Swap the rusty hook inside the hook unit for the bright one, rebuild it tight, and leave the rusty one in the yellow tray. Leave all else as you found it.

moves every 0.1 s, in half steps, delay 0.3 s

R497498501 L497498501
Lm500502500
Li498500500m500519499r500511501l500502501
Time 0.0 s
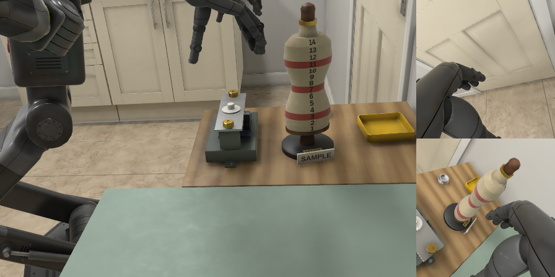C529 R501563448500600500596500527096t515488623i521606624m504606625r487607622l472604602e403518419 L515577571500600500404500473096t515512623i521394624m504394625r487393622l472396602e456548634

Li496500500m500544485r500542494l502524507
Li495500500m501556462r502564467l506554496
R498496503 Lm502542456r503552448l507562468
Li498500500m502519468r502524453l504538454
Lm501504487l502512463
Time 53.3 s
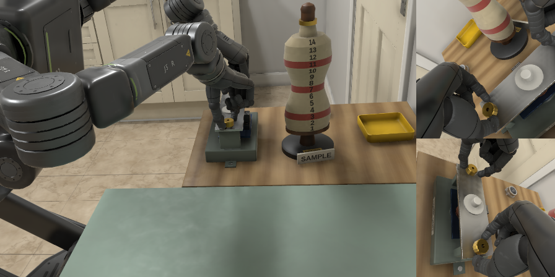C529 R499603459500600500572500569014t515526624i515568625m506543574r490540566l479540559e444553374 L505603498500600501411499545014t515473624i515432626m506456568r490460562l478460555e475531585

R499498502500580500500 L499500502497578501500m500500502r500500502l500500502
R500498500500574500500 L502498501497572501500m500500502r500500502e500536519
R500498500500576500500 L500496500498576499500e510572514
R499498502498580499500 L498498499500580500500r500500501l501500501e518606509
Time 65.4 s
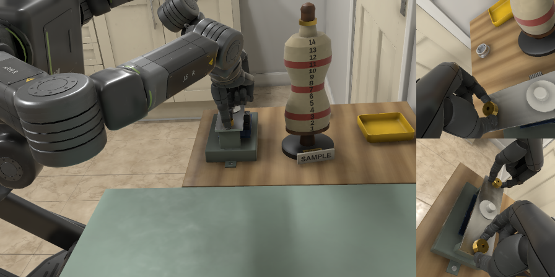C529 R500603459501600500506500600007t514532624i516564626m506545563r490541557l479541552e449557378 L505603499500600499404500472008t514470624i515438625m507456563r490459557l478459552e483539569

R497494498501440503500 L499492497503440499500r499499499e499476445
R497494498499470502500 L498492499502470501500
hold
hold
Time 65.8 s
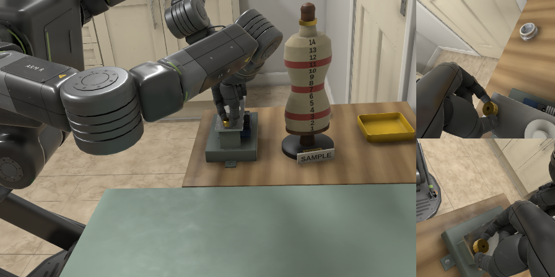C529 R500603460500600501450500587007t514532624i516564626m506545562r490542556l478542551e459559389 L505603498500600500435500424008t513469624i515437625m507455563r490458556l478458551e484532553

Rt504511497i502483495r499501500
L499492497
L499490497t506485495r500499500
hold
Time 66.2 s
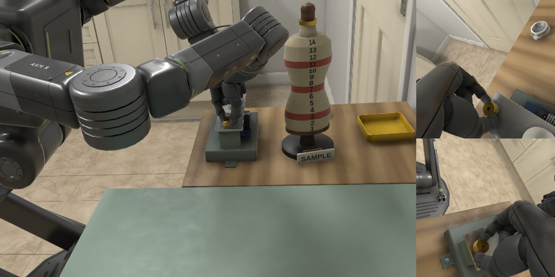C529 R500602460500600500446500584008t514531624i516563626m506545562r490542556l478542551e459559390 L505603498500600500439500421008t514469624i515437625m507455563r489458556l478458551e484531552

hold
hold
Lt503489497i501509497
Lt501496499i501503499
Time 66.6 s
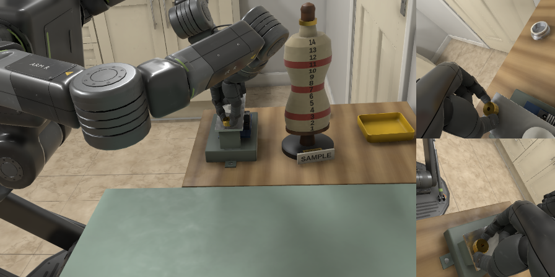C529 R500602460500600500446500584008t515531624i516563626m506545562r489543556l478542551e459558390 L505602498500600500439500421008t515469624i515437625m507455563r490457556l478458551e484531552

Lt500501500i500499500
Lt500501500i500499500
Lt500502500i500498500
Lt500502500i500498500
hold
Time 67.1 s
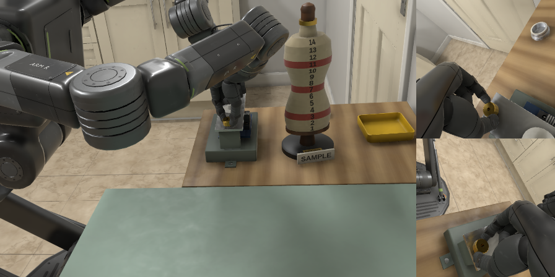C529 R500602460500600500446500584008t515531624i516563626m506545562r489543556l478542551e459558390 L505602498500600500439500421010t515471624i515436625m507455563r490457556l478458551e484531552

Lt500502500m500501503r500502502l500501502
L497498501500498500500m500501507r500502504l500501503
Lm499501509r500502507l501502505
L497498501i500499500m499500506l501501503
Lm499500505l501502504
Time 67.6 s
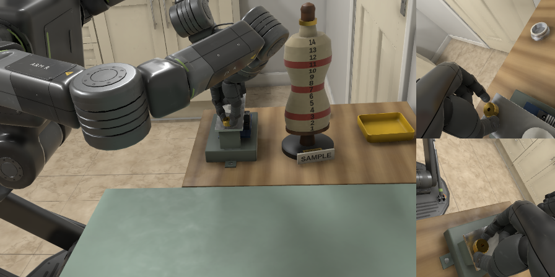C529 R500602460500600500446500584008t515531624i516563626m506545562r489543556l478542551e459558390 L505602498500600500439500421014t515473624i515434625m507456564r490458557l478458552e484531552

Lm500500502r500500502
Lm500500502r500500502l501501503
R497498498499524502500 L497500501500506500500r500500502
R497496498499568502500e461494452 L497504501500512500500r500500502
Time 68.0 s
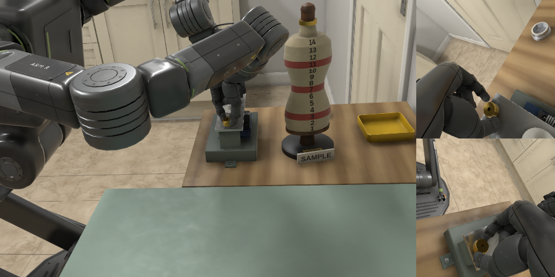C529 R500602460500600500445500584008t515531624i516563626m506545562r489543556l478542551e459558390 L505602498500600500440500420014t515474624i515432625m506457573r490459563l478461557e484531552

R496488495500582500500 L497506501500538500500l500500501
R495474492500556500500 L498504499500578500500
R498472485500530500500 L499500502500612500500e485490585
R501478472500528500500 L499498502498628499500
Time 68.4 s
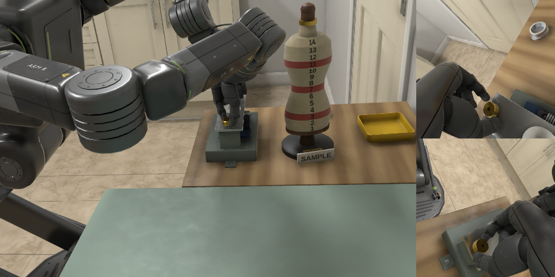C529 R500602460500600500468500595008t515531624i516563626m506545562r489543556l478542551e454557383 L505603498500600500436500423014t515474624i515432625m506457574r490460566l479461559e484531554

R499494464500536500500t500508498i501489496 L498498503498630499500e468498619
R498506458500540500500t499504499i500492498m500500501 L496496502498630499500
R497514463500536500500t499505499m500500502r500500501l500500501e460498466 L497496501500622500500
R499518464500534500500i501494498e462498470 L499496502498610499500e461502582
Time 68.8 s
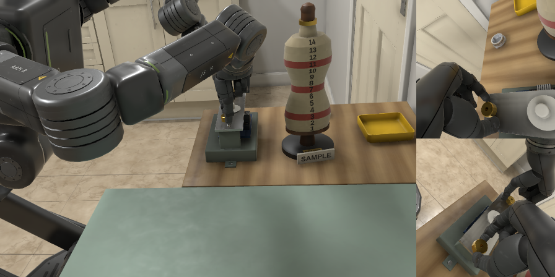C529 R500598456500600500492500600008t517530624i516562626m506545562r489543556l478542551e449556377 L505603498500600500401500483014t515474624i515432625m506457574r490459566l479461560e480530572

R499520467500532500500i501493498m500500502l501499502e466498474 L499498502499600502500t500498500
R499524464500534500500 L501496503497574501500t500495500i500504500
R499528460500536500500 L503494499498546499500
R497530456500540500500 L500496500498516499500t500495500i500504500
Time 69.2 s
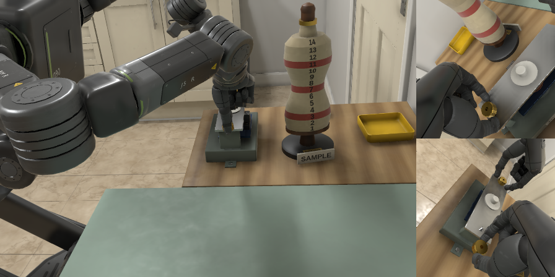C529 R500601449500600500516500599010t516529625i515562626m506545564r490543557l478542552e441556371 L504603498500600501418500557014t515474624i515432625m506457574r490459566l479461560e473530588

R498530454500540500500 L500498500500492500500t500501500i500504500
R499528457500540500500e472504488 L499500502500458500500i500504500e512520491
R499526460500536500500e466500483 L500500500500424500500t500497499i500501500e528540477
R498526461500536500500 L497498501500396500500t500490498i500506498m500500499r500500499l500500499
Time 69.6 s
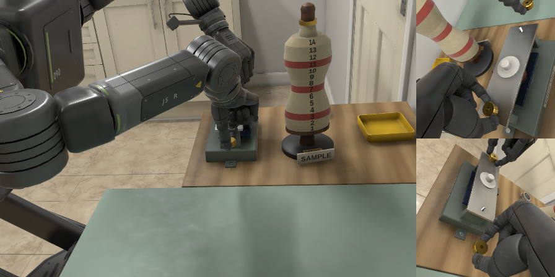C529 R500607441500600501539499592009t516529625i515562626m506544565r490543557l478541552e433557366 L505603498500600500436500577010t515471625i516436625m506457574r490459566l479461560e472530590

R498528458498538499500 L499496502498380499500t501485496i502511496m500500497r500500497l501500497
R499530457498540499500 L498496499501374498500t502484495i502513495e544492391
R499530457500540500500 L500496500501372498500t502485496m500500497r500500497l501499497e538484378
R499530464500534500500 L500496500503370499500i502513496m500500497r500500497l501499497e530482375
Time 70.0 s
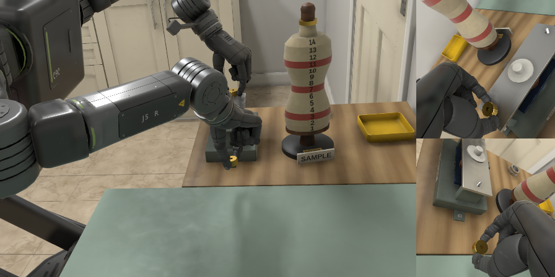C529 R500612433500600501560499580009t516529625i515562626m506544565r490543557l478541552e427557363 L505603498499600500407499536009t514470624i515437625m506457573r490459566l478461559e477535582

R499530478500522500500 L500496500501372498500m500500497e520486381
R499526490 L497494501503388499500m500500497r500500497l500500498e508478399
R499524497t499507498r500500501 L497492501501424498500t503486496m500500497r500499497l500500498
R498518499t500504499i501496499 L499492502502460501500
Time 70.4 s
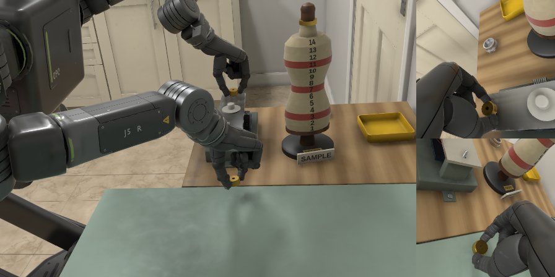C529 R500619425500600500578500563009t516529625i515562626m506544565r490543557l478541552e422558361 L505603498500600500410499456008t514470624i516437625m506457569r490460562l479460555e483533561

R498510503t500501500i500499500r500500499 Li502515495m500500497r500499497l500499498
Rt501499500i500501500r500500499 Lt502488497i501512496
R498500503t500498500i499502500 L497496501500500500500t502493498i501508498m500499498r500499498
R499492502t500498500i499503500 Lt502494499i501506499l500499499
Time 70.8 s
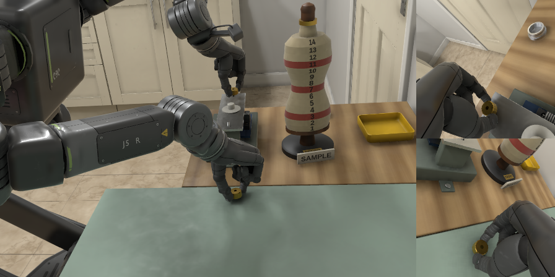C529 R500623424500600500579500561010t515529624i515562626m506544565r490543558l479541553e422560361 L505602498500600500439500421007t515469624i516437625m506457566r490459559l479460553e484531552

R499472502t500497500i499504500 Lm500499500r500499500l500499500
R499454502t500495500i500508500m500500502r500500502l500500502 L499498502t501494499i501507498m500500501
R499444502t500498500i500505500r500500503l501498503 Li501508498
R499452502m500498505r500498506
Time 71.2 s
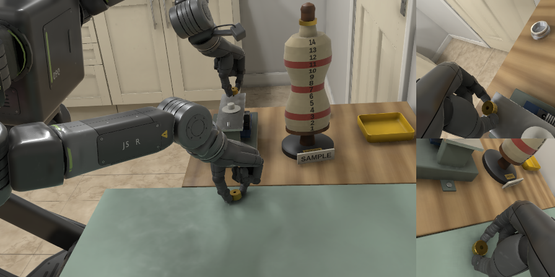C529 R500623424500600500579500561013t515526625i515564626m506545565r490542557l479541553e422559361 L505602498500600501439500421008t516469624i516436626m506456564r490458557l478459551e484531552

R499470502m500499505l501498503
Rm500500503l500500502
Rm500500502r500500502l500500502
Rm500500502r500500502
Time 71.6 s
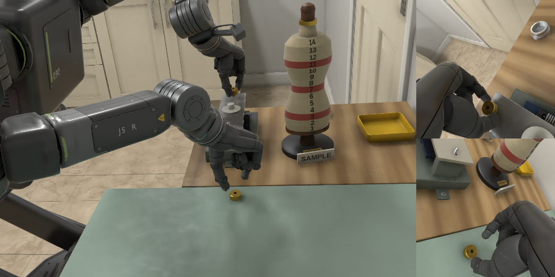C529 R500614424500600500579500561018t515523625i515570626m506543568r490541562l479539556e421557360 L505602498500600501439500421008t516469625i516436626m506456564r490458557l478459552e484531552

Rl500500502
Rm500500502
Rm500500502r500500501
R500498504
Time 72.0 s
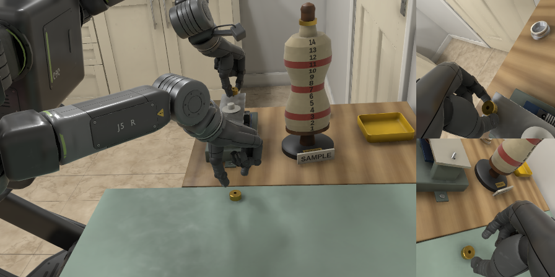C529 R500614424500600500579500561018t515524625i515570626m507543572r490541565l479539558e421557360 L505602498500600501439500421008t516469625i516436626m506456564r490458557l478458552e484531552

hold
hold
hold
L502482501
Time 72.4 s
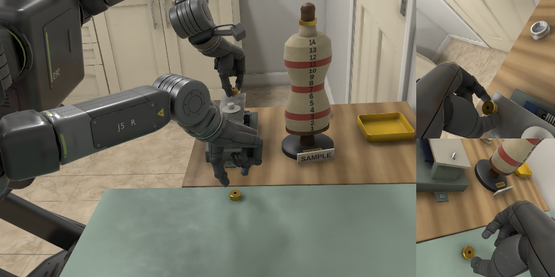C529 R500614424500600500579500561018t515524625i515570626m507543574r490541566l478539559e421557360 L505602498500600501439500421008t516469625i516436626m506456564r490458557l478458552e484531552

L504470500498504499500
L514468500498514499500r500500501l501500501e490468505
L523484498500524500500t500494498e490472505
L528492496500534500500m500500501e495482508
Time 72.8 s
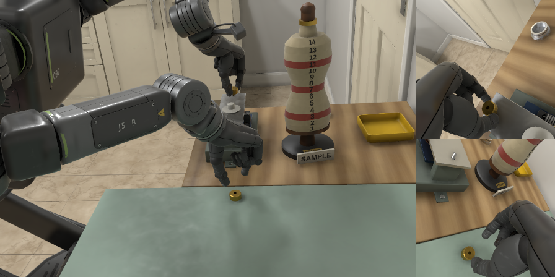C529 R501614424500600500579500561018t515524625i515570626m507543574r490541566l478539559e421557360 L505600498500600500439500421009t516469625i516436626m506456564r490458557l478458552e483530553

L529498495500538500500e499496516
L531500496500540500500e499506525
L533504497500540500500e500506523
L534512495498542499500
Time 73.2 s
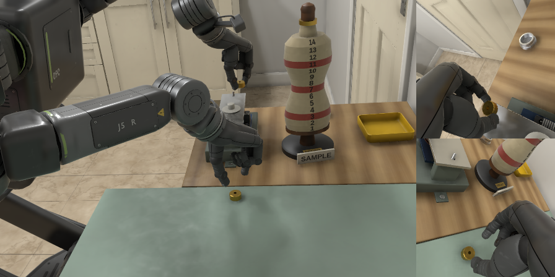C529 R500614424500600500579500561018t515524625i515570626m507543574r490541566l478539559e421557360 L510598497500600500425500434009t516470624i516436626m506456565r490458558l479459553e482526555

L534520495498542499500
L534528495498540499500t500492498i501508497r500500499
L534536495501540498500t500493498i501508498
L534542495501540498500t500491498i501509498m500499499l500500499
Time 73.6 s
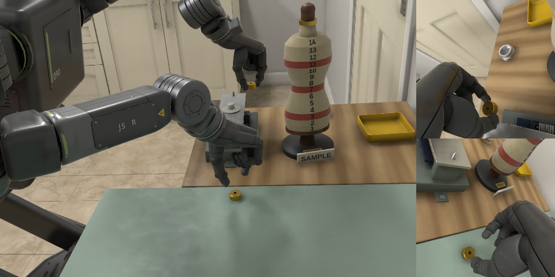C529 R500614424500600500579500561018t515524625i515570626m507543574r490541566l478539559e421557360 L517600496500600500410500457009t516470624i516436626m506456565r490458558l479459553e482528560

L535544493500540500500t500490497i501510497m500499498r499500499
L534544495498540499500t500488497i501512496
L534544495498540499500t501487497i502513496r500499499l500500499e504530517
L531544496498540499500t501485496i502514496m500500499r500499499e503528514
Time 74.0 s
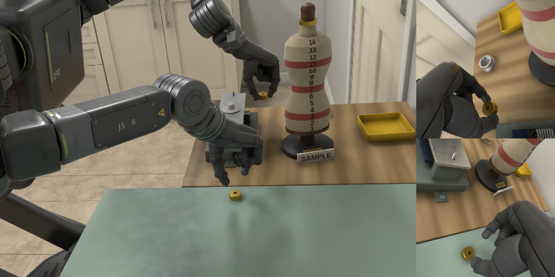C529 R500614424500600500579500561018t515524625i515570626m507543574r490541566l478539559e421557360 L523608494500600501402500482009t516469624i516437626m506455564r490458557l479459552e483534563

L528542496498538499500e503526511
L518538497498526499500
L510532499t501486496
L504528500t501488497i502512496
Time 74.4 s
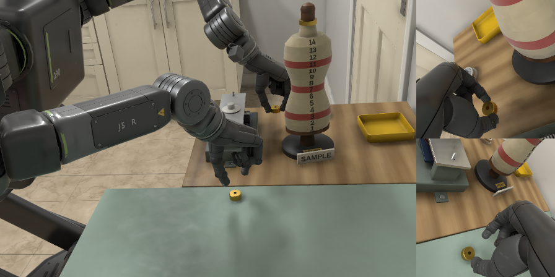C529 R500614424500600500579500561018t515524625i515570626m507543574r490541566l478539559e421557360 L530617493500600501400500508008t515469624i515437625m506455563r490457556l478458551e484539566

L502520501t500493498i501508498
L499512502t500498499i500503499
L497504501t500501500i500499500
L497500501i500498500
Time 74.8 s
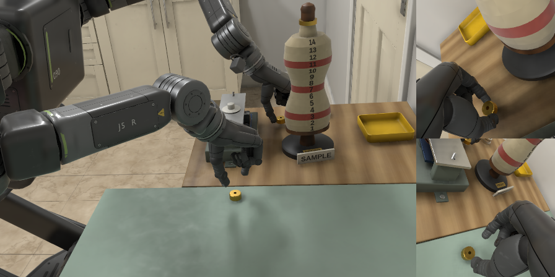C529 R500614424500600500579500561018t515524625i515570626m507543574r490541566l478539559e421557360 L532623493500600500401500513008t515469625i515437625m506455563r490457556l478459551e484543566

Lt500501500i500498500
Lt500502500i500498500
Lt500505500i500495500m500500502r500501501l500501501
Li500496500r500500503l501502503
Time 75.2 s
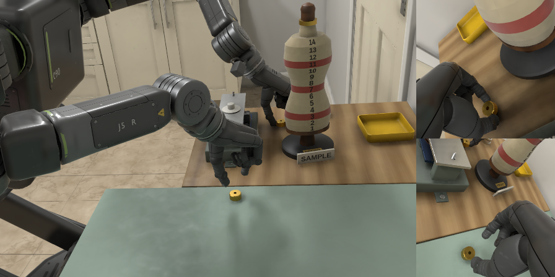C529 R500614424500600500579500561018t515524625i515570626m507543574r490541566l478539559e421557360 L531624493500600500401500513011t515471625i515435626m506455563r490457556l478459551e485544566

Lm500502507r500502506l501502505
Lm500502508r500501503l500501503
Rt500499500i500502500m500501501 Lm500501508r500503504l500500502
Rt500492501i501510501m499501512 Lm500500502r500502503l500500502
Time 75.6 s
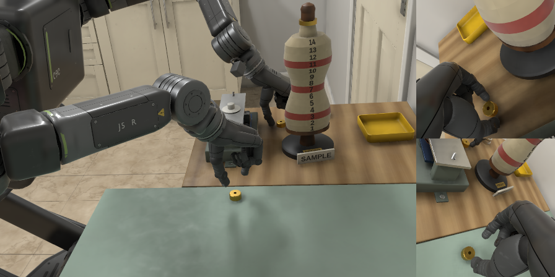C529 R500614424500600500579500561018t515524625i515570626m507543574r490541566l478539559e421557360 L531624492500600500401500513018t515476625i515430626m506456566r490458559l479460554e485544566

Rt499479501i502522501m498512533 Lm500500502
Rt500470499i504527500m498538547 Lm500500502r500500502
Rt500472497i506523498m498558538 Ll500500502
Ri507515497m501548518 Lr500499502
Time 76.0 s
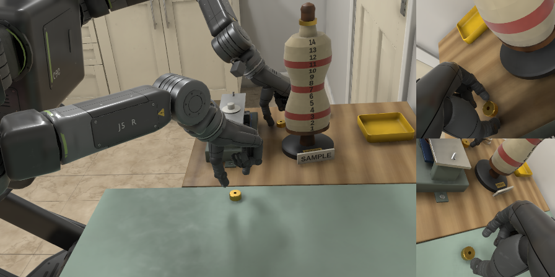C529 R500614424500600500579500561031t515516626i516581627m506544588r490541566l478539559e421557360 L531624492500600500401500513018t515476625i515430626m507457572r490461564l478461557e485544566

Rm502530503
Ll501500501
hold
Rt500502501i500499500m501500500 Lt500499500i500501500
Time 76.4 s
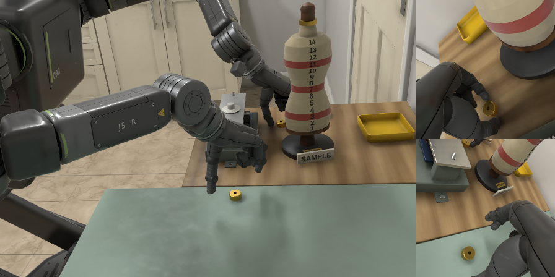C529 R500614424500600500579500561096t515489623i523605625m505601626r490541566l478539559e421557360 L531624492500600500401500513018t515476625i515430626m507457574r490460566l478461559e485543566

R499492513500506500500t500512502i500494501m500494500 L497484505i500502500
R500486531500512500500t500517502i500489501m500488500 L494464510500502500500
R500478557500522500500i500486501m500489500 L484446530500508500500
R501472578498530499500t500509500i500488500m500489500e553488524 L470444559500518500500e472456575
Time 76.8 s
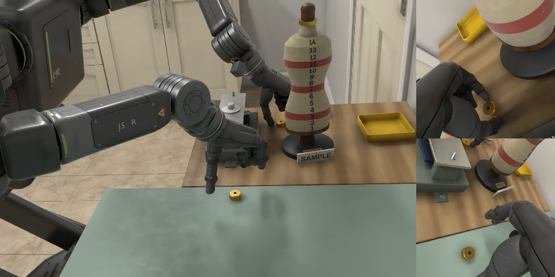C529 R501614425500600500580500561096t515491624i524603625m506604626r490541566l478539559e421557361 L531623493500600500401500513017t515475625i515430626m507457574r490460566l479461559e485543566

R501466593498536499500t500509499i500489500m500488500e574486536 L457446581500524500500
R503464598500540500500t500511500i500489500m500488500e583486544 L452446593499528502500
R503464598500542500500t500511500i500488500m500488500e592488557 L449446593499528502500
R503464598500542500500t500511500i500488500m500488500e598486570 L450448592500528500500
